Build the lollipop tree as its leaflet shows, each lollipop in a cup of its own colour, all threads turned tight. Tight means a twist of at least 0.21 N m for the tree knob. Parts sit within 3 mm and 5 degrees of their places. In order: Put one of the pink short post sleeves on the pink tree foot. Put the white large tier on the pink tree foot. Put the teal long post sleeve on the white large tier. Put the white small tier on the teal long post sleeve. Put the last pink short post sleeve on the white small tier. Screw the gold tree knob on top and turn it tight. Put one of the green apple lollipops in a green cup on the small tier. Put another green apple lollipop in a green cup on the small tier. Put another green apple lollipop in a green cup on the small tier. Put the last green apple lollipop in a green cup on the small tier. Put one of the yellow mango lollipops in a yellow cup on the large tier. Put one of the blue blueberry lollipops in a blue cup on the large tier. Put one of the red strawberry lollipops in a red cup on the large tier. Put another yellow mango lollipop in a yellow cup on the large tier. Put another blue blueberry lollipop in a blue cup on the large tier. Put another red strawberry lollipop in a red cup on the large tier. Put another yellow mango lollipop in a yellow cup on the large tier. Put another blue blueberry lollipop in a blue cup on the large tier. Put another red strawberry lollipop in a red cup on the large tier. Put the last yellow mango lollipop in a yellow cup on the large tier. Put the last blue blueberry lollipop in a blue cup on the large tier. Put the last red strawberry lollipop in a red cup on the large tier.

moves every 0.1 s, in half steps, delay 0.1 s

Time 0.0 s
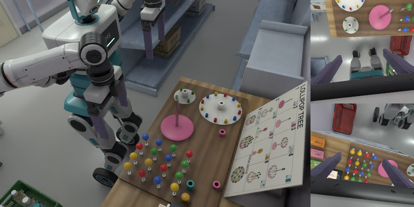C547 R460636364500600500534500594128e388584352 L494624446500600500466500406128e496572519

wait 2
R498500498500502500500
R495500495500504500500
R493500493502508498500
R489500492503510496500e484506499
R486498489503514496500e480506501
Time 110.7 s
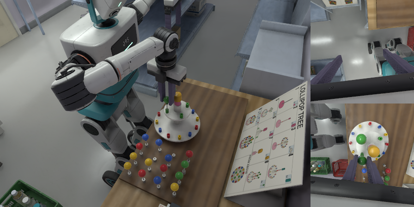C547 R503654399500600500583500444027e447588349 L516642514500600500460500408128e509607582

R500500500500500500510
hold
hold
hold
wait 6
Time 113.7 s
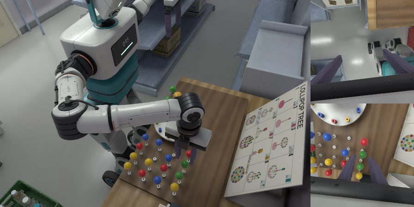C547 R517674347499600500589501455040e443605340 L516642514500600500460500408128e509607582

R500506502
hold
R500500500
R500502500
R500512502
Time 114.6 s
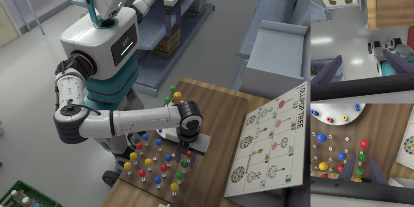C547 R517682348500600501590500455040e443608339 L516642514500600500460500408128e509607582

R500518498
R500510500
hold
hold
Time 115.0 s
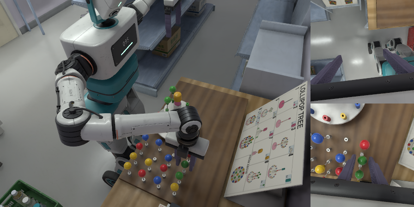C547 R517686348500600501590500456040e443609339 L516642514500600500460500408128e509607582

R500500500500500500481
hold
hold
hold
hold
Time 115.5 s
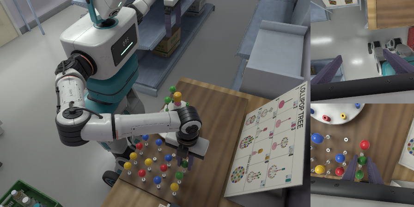C547 R517686348500600501590500455027e443609339 L516642514500600500460500408128e509607582

hold
R500500500500500500493
R500500500500500500504
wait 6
R500480500
R500458500
R500440500
R501428504500498500500e501468508
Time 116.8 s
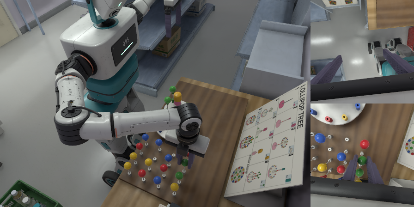C547 R517683348500600501590500456027e442608339 L516642514500600500460500408128e509607582

R501416518500494500500e504460513
R500410533500494502500
R499416551500494502500
R499426567500494500500
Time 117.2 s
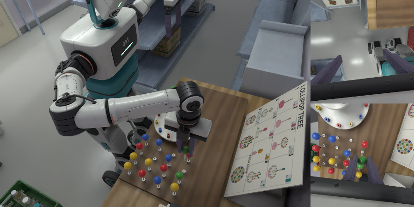C547 R517666351501600501591500458027e443600341 L516642514500600500460500408128e509607582

R500440581500494500500
R501452589500494502500
R500462595500494502500e524468526
R500470595502494500500e523468528
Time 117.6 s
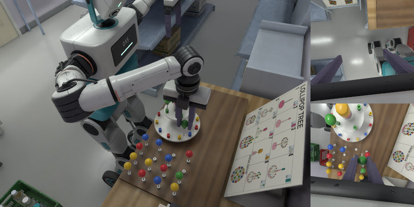C547 R517651367500600500593500462027e447593346 L516642514500600500460500408128e509607582

R499482587502494500500
R500492571502494500500
R500506547
R500518524
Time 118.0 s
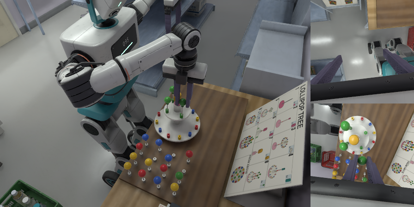C547 R517645386500600500594500466027e452588352 L516642514500600500460500408128e509607582

R501514508
R500504500
hold
hold
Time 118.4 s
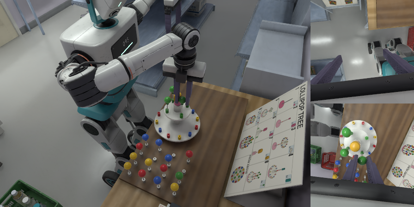C547 R517647391500600501594501467027e453588352 L516642514500600500460500408128e509607582

R500504498
R500508498
hold
R502502500
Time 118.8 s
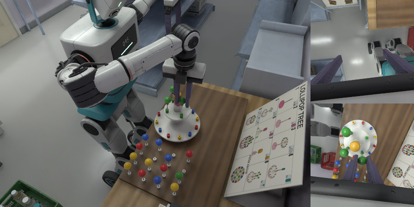C547 R517648391500600501594501467027e453589352 L516642514500600500460500408128e509607582

R500508500
R500518500
R500524500
R500524500
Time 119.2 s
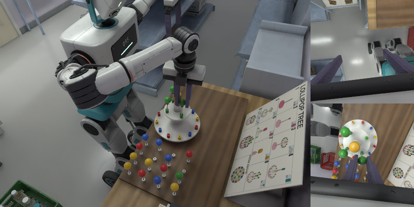C547 R517650391500600501594500467027e453589351 L516642514500600500460500408128e509607582

R500514500
hold
hold
R500500500500500500510
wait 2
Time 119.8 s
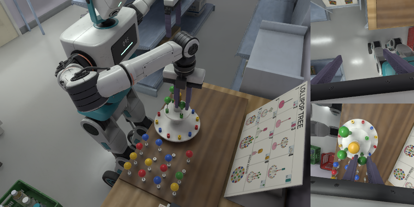C547 R517654391500600501594501467027e454591351 L516642514500600500460500408128e509607582

hold
hold
hold
R500496500
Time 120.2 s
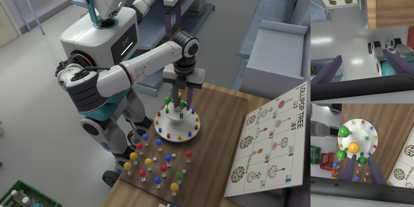C547 R517654391500600501594501467037e454591351 L516642514500600500460500408128e509607582

R500476500
R500452500
R499438496
R498440486498502500500e490474510
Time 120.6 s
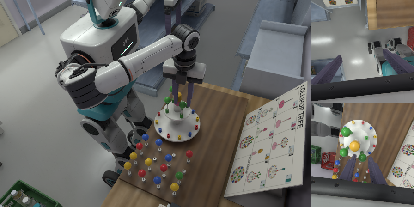C547 R517646391500600501594500467037e453589352 L516642514500600500460500408128e509607582

R497468461498504500500e480488497
R493500438500506500500e474510477
R492528417e467524466
R492544407500504500503
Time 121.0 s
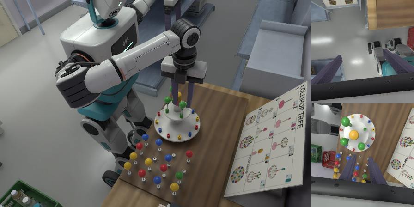C547 R516641381500600500593500464037e449587350 L516642514500600500460500408128e509607582

R492550407500506500500
R490550407498506500500
R490548405498504500500
R492548405498504500500
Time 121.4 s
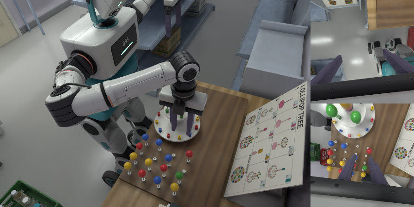C547 R514651362500600501592500461040e442595343 L516642514500600500460500408128e509607582

R491552409498506500500
R492556417e480524486
R494564438500504500500
R496570463500504500500
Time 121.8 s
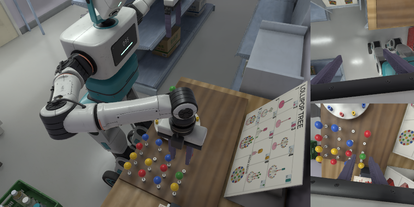C547 R512663342500600500591500458040e437602339 L516642514500600500460500408128e509607582

R499560482498504500500
R501542494
R500522502
hold
